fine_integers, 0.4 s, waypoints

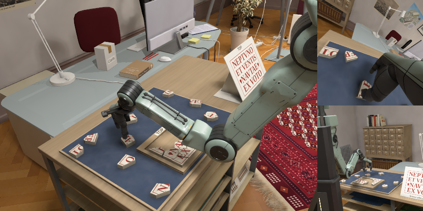R 684 -125 79, -1 1 -100, 69 -72 -1, 38, tips 19 17 149, 19 95 150, 8 52 90, -13 49 80. Base. Camera 239 681 777, 27 -79 -55, -96 -29 -5
68367,-12477,7920,-29085,-11636,39,3779,1928,1698,14852,1932,9540,15023,796,5232,8957,-1304,4881,7952,0,0,0

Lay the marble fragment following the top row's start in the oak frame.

75889,-11123,7877,-30350,-8161,-57,3815,1913,1620,14853,1933,9557,15024,797,5233,8969,-1311,4893,7896,-14,0,0
